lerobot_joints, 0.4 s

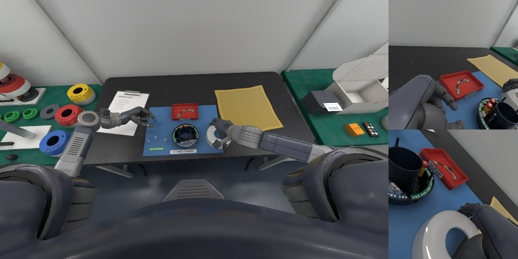R joints 72 61 -125 122 16 -55 56, 372 -138 772, 1 2 -100, 94 34 1, 96, tips 17 -20 119, 22 117 117, 4 118 118, -13 116 116, -27 106 101. L joints 85 44 -89 89 104 -65 -10, 430 182 835, -25 -78 -57, -95 31 -1, 8, tips 15 -31 125, 16 -64 126, 7 -43 74, -10 -40 66, -21 -39 59. Torso joints 527. Base. Head -3 62. Camera 96 -3 1369, 47 -2 -88, -5 -100 0
{"right_j1.pos": 71.8, "right_j2.pos": 60.8, "right_j3.pos": -124.8, "right_j4.pos": 122.5, "right_j5.pos": 16.3, "right_j6.pos": -55.0, "right_j7.pos": 55.7, "right_grip.pos": 100, "right_thumb_x.pos": 16.5, "right_thumb_y.pos": -19.5, "right_thumb_z.pos": 119.0, "right_index_x.pos": 21.5, "right_index_y.pos": 116.6, "right_index_z.pos": 117.2, "right_middle_x.pos": 3.7, "right_middle_y.pos": 117.9, "right_middle_z.pos": 118.0, "right_ring_x.pos": -13.1, "right_ring_y.pos": 115.6, "right_ring_z.pos": 116.1, "right_little_x.pos": -27.0, "right_little_y.pos": 105.8, "right_little_z.pos": 101.1, "left_j1.pos": 85.5, "left_j2.pos": 43.6, "left_j3.pos": -89.5, "left_j4.pos": 88.9, "left_j5.pos": 103.7, "left_j6.pos": -65.0, "left_j7.pos": -10.1, "left_grip.pos": 8, "left_thumb_x.pos": 15.0, "left_thumb_y.pos": -30.5, "left_thumb_z.pos": 124.7, "left_index_x.pos": 15.6, "left_index_y.pos": -63.7, "left_index_z.pos": 125.5, "left_middle_x.pos": 6.7, "left_middle_y.pos": -43.3, "left_middle_z.pos": 74.2, "left_ring_x.pos": -9.7, "left_ring_y.pos": -40.1, "left_ring_z.pos": 66.0, "left_little_x.pos": -21.0, "left_little_y.pos": -39.4, "left_little_z.pos": 59.5, "t1.pos": 527.3, "forward.pos": 0.0, "left.pos": 0.0, "turn_left.pos": 0.0, "pan.pos": -2.8, "tilt.pos": 61.9}

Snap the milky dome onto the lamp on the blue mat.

{"right_j1.pos": 71.1, "right_j2.pos": 61.5, "right_j3.pos": -123.6, "right_j4.pos": 123.0, "right_j5.pos": 18.2, "right_j6.pos": -56.2, "right_j7.pos": 55.4, "right_grip.pos": 100, "right_thumb_x.pos": 12.0, "right_thumb_y.pos": 23.3, "right_thumb_z.pos": 124.9, "right_index_x.pos": 19.7, "right_index_y.pos": 85.0, "right_index_z.pos": 124.5, "right_middle_x.pos": 5.7, "right_middle_y.pos": 97.8, "right_middle_z.pos": 122.1, "right_ring_x.pos": -10.0, "right_ring_y.pos": 108.5, "right_ring_z.pos": 119.1, "right_little_x.pos": -27.8, "right_little_y.pos": 108.7, "right_little_z.pos": 98.7, "left_j1.pos": 85.6, "left_j2.pos": 43.5, "left_j3.pos": -89.5, "left_j4.pos": 88.8, "left_j5.pos": 103.7, "left_j6.pos": -65.1, "left_j7.pos": -10.2, "left_grip.pos": 8, "left_thumb_x.pos": 14.8, "left_thumb_y.pos": -30.7, "left_thumb_z.pos": 124.6, "left_index_x.pos": 15.5, "left_index_y.pos": -63.9, "left_index_z.pos": 125.3, "left_middle_x.pos": 6.6, "left_middle_y.pos": -43.3, "left_middle_z.pos": 74.4, "left_ring_x.pos": -9.7, "left_ring_y.pos": -39.8, "left_ring_z.pos": 65.3, "left_little_x.pos": -20.8, "left_little_y.pos": -39.4, "left_little_z.pos": 59.5, "t1.pos": 527.1, "forward.pos": 0.0, "left.pos": 0.0, "turn_left.pos": 0.0, "pan.pos": -2.8, "tilt.pos": 61.8}
